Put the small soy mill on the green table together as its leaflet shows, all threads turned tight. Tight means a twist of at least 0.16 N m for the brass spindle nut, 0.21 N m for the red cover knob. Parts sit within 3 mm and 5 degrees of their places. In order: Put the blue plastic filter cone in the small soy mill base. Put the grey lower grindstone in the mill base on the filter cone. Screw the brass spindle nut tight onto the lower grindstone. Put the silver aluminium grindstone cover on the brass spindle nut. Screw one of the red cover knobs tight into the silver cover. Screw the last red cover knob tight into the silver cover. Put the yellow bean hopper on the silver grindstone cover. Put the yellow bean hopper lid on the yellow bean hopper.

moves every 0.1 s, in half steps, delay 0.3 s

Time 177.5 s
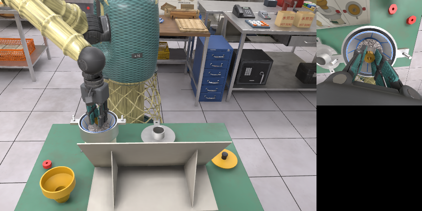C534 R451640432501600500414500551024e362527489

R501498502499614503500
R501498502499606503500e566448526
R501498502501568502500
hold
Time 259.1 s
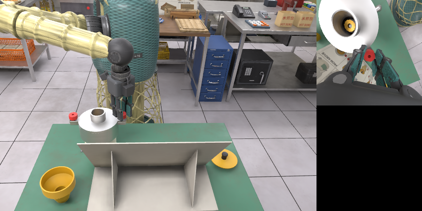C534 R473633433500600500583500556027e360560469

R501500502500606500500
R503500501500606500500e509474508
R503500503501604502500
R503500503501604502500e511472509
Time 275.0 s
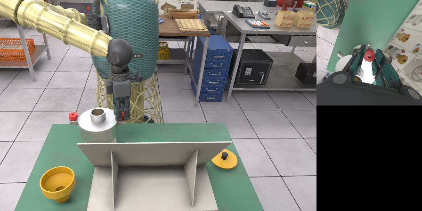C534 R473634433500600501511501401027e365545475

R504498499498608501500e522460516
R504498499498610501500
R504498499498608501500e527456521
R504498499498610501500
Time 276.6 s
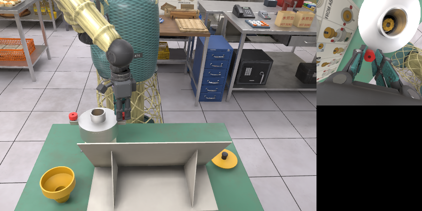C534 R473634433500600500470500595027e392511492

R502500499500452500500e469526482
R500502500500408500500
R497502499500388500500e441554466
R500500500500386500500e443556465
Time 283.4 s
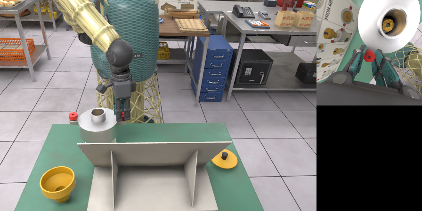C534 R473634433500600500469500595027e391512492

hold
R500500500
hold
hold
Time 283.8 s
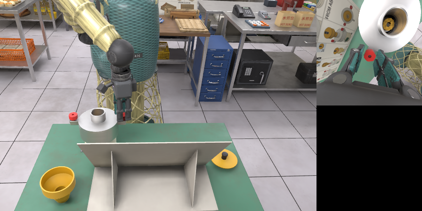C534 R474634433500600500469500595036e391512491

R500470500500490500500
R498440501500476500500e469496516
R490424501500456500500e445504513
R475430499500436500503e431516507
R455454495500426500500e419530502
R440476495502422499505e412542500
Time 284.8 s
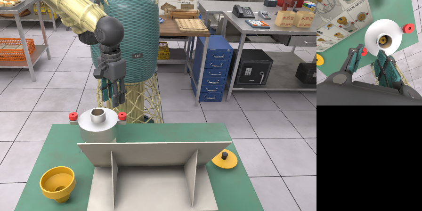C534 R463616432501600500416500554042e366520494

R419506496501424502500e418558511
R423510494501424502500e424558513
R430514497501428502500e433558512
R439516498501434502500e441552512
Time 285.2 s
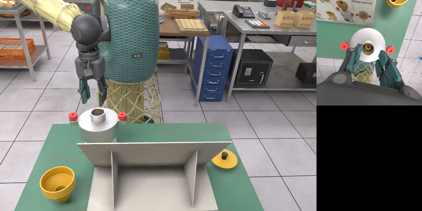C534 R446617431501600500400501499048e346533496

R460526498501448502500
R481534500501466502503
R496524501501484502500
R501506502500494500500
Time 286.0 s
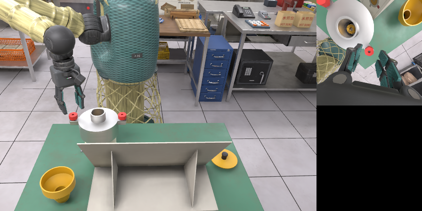C534 R429624430500600500420500440051e333546498

hold
hold
R500512500500514500500
R500524500500524500500
R502532499500522500500e502506493
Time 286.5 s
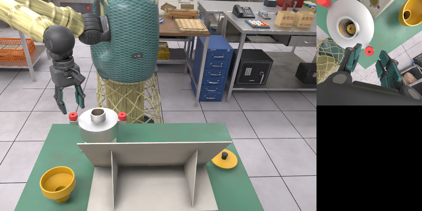C534 R429624430500600500420500440051e333546498

R503534501500514500500e501510491
R501530502e500508494
R501522502e501506496
R501512502e497504499
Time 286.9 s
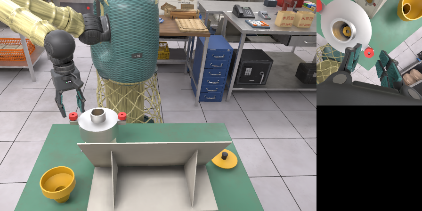C534 R430630430500600500412500452051e333546497

Re499502498
hold
R500498500500500500460
R500498500500502500460
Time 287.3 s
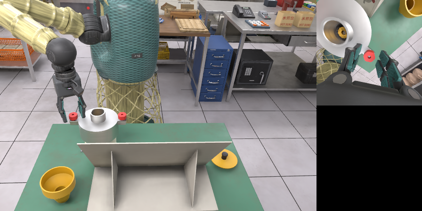C534 R429634430500600500412500453051e333547496

R501500502500500500460
R500500500500500500473
hold
hold
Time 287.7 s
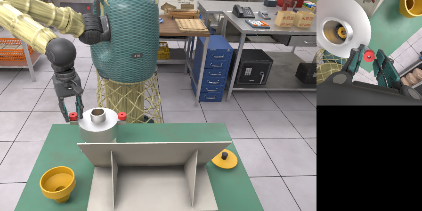C534 R429634430500600500412500453027e333547496

R500500500500514500500
R500500500500530500500
R502500499499536503500e507490502
R502500499499534503500
R502500499500522500500
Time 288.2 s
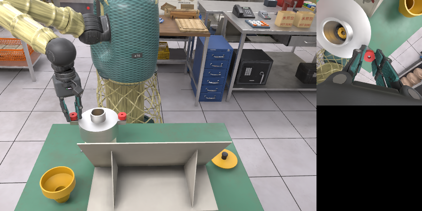C534 R429634430501600500409501458027e334546496

hold
hold
R500500500500502500510
R500500500500502500509
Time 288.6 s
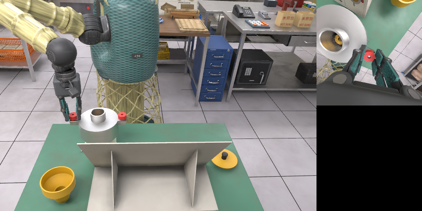C534 R429634430500600500403500476027e335545496

hold
hold
hold
hold
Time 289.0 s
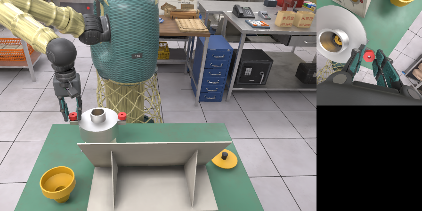C534 R429634430500600500403500477036e335545496

hold
hold
R501498502
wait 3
R501466497500494500500
R502440487500486500520
R502460445500472500500e519498481
R502504399500458500537e539516450
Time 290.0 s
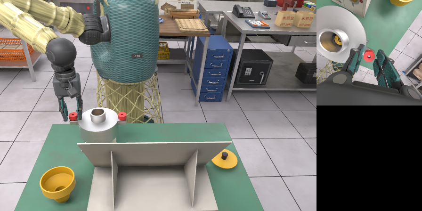C534 R429633430500600501403500477036e334544497

R503534374500452500500e551524436
R500540372500452500524e557528434
R502540378498454501500e559534434
R502544378498454501523e560540436
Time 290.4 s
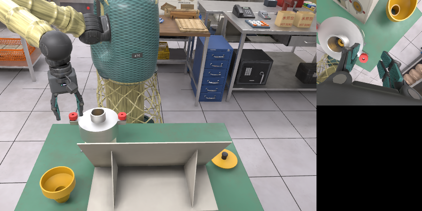C534 R430628415500600501411500454074e342546489

R501550380497454499500e560544437
R501552393497460499509e556544445
R499550429496470501500e538538461
R502546466496480501500
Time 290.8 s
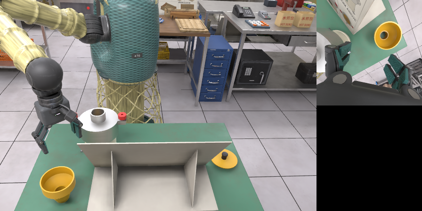C534 R429637389500600502432501427108e355554475

R501528489
hold
hold
hold
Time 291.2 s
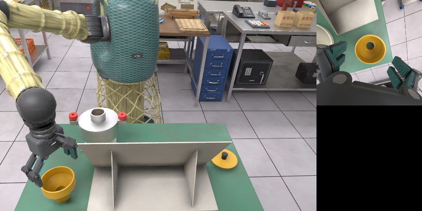C534 R429647375500600501448501414112e361560469

R502522499
R501546497
R501554497
R500546500
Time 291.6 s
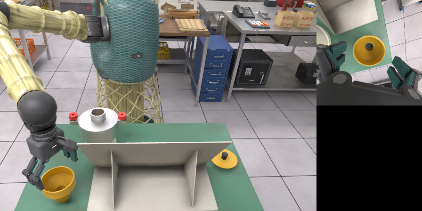C534 R429647375500600500448500414112e361561469

R501534502e494520495
R501526502e494518495
R500514500e497508499
hold
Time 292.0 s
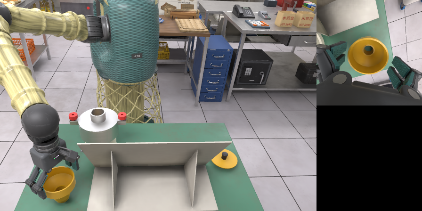C534 R429658375500600500448500414112e362565467

hold
R503498501500500500460
R503500501500500500460
R501500502500500500460
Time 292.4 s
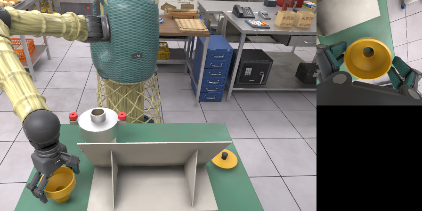C534 R429661375500600500448500415112e362566466

R501498502500500500460
R500498500500500500490
R502498499500500500490
R500498500500500500490
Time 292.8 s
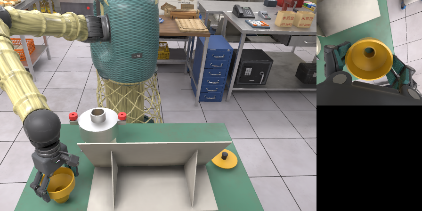C534 R429661375500600500448500415098e361566466

R501498502
hold
hold
hold
R501466504
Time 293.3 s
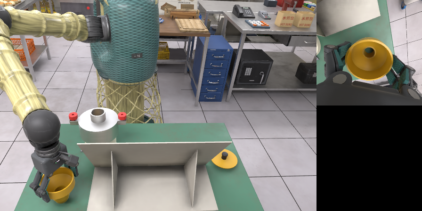C534 R429661375500600500448500415098e361566466

R501432510500502500500
R499406536500504500500e470458532
R497402564500504500500e453454546
R493400580500506500500e446454554
R494402583503506501500e448458556
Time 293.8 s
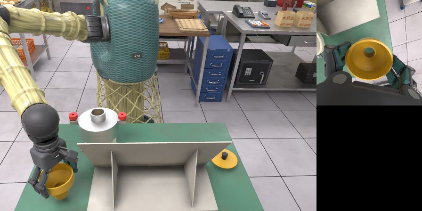C534 R429652377500600500447500415098e358560470

R500404588503506501500e454460554
R507406590503506501500e461460552
R520412592503508501500e472462544
R535418592502508499500
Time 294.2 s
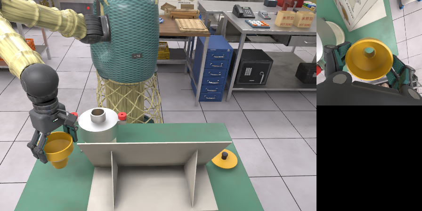C534 R428631393500600499444499417098e347551482

R555432590504506499500
R571442587504506501500
R582456582503506501500e530458510
R581470573502506499500e532466503
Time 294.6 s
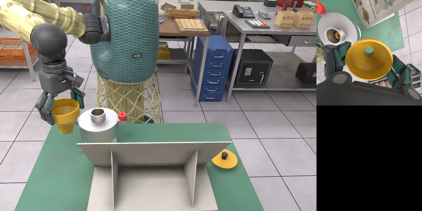C534 R433612413500600499439499420098e343542491

R556500552502504499500e522482497
R529522527
R511522509502502499500
R503508503
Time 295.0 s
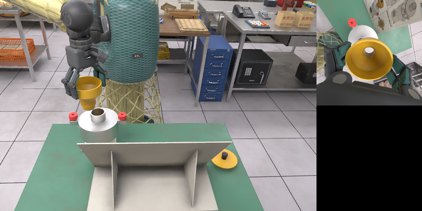C534 R449604430500600499436499423098e349534493

hold
hold
hold
hold
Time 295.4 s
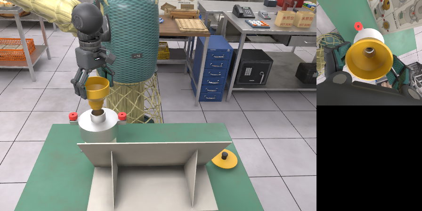C534 R451608432500600500435500424098e349534492

hold
hold
R502516499
R502532499
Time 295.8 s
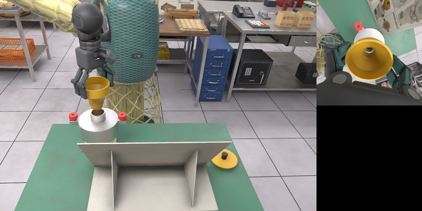C534 R452608432500600500435500424098e349534492

R500538500
R500534500
R501528502e495514491
R503524501
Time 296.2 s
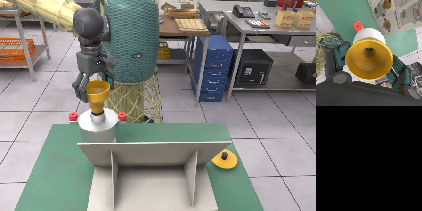C534 R452613431500600501435500424098e350536491

R501514502
hold
hold
hold
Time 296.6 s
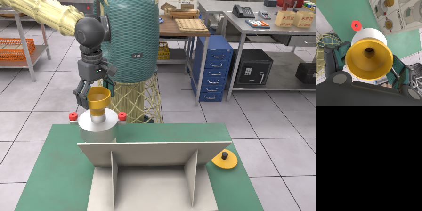C534 R452618431500600500435500424098e350537489

R500504500500500500514
hold
hold
hold
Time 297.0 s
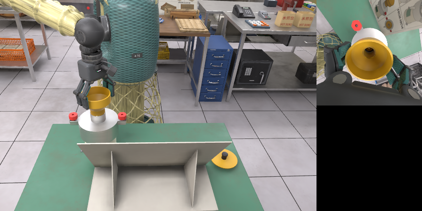C534 R452618432500600500435500424101e349538489

hold
hold
R502466499
R508436500500500500495
R542432500e532470501
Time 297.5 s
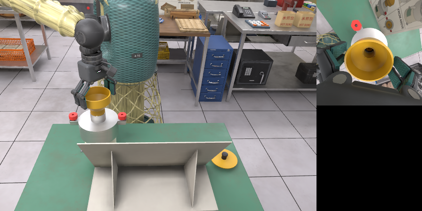C534 R452619432500600500435500424112e349538489

R579448497500500500487e566468482
R608478492e592468467
R622500490500500500491e609474460
R627518490e614484456
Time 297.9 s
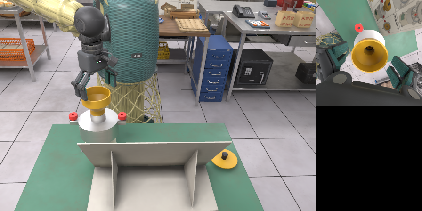C534 R457607431500600500435500424104e357532489

R625530493499500498492e613494459
R623542491e611504460
R619548493497500499492e610512462
R617552491e610516464
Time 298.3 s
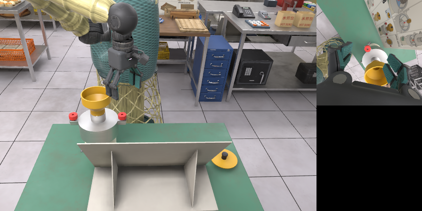C534 R483608429499600501435500424088e381528480

R615556492499500498493e609522466
R615558494e610530470
R613562492499500498492e609536473
R611562493e608540477
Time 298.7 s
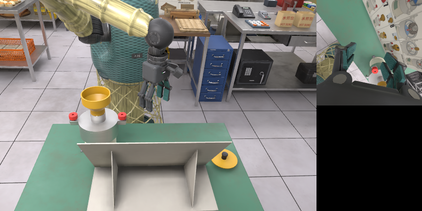C534 R508618427499600500435500424074e406531472

R610562491497500499493e609544481
R610564491e609550485
R613564492497500499493e607556488
R613566492e609562494
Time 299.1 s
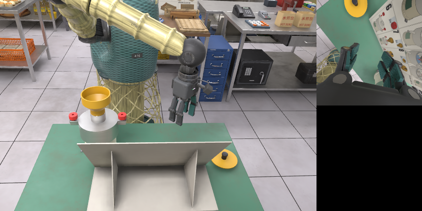C534 R533631425499600501435500424060e430540467

R610566491499500498494e606568499
R602566492e599570503
R590564493e590566506
R560560496e560552505
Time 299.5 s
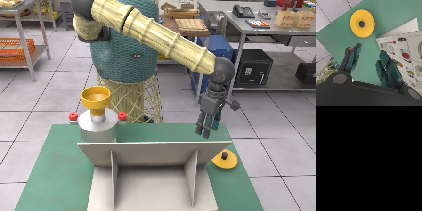C534 R557645424499600501435500424048e454553465

R529550497e530534501
R508528498e508516500
R501508497497500499500e499504498
hold
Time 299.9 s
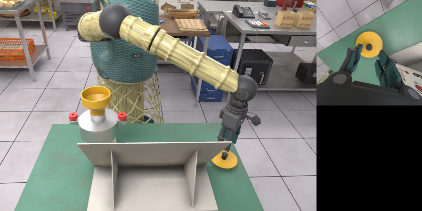C534 R574658422499600501435500424045e469565466

hold
hold
R498500501
R499502503
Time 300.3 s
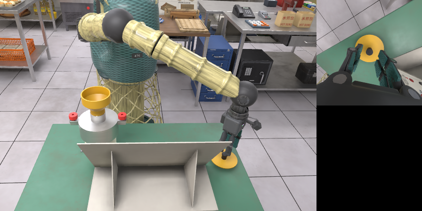C534 R574660422500600500435500424045e469566466

R498520501
R496538499
R497544499
R498540501
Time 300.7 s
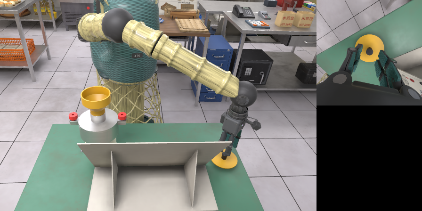C534 R574662422500600500435500424045e469566466

R499532503
R501522502
R502510499
hold
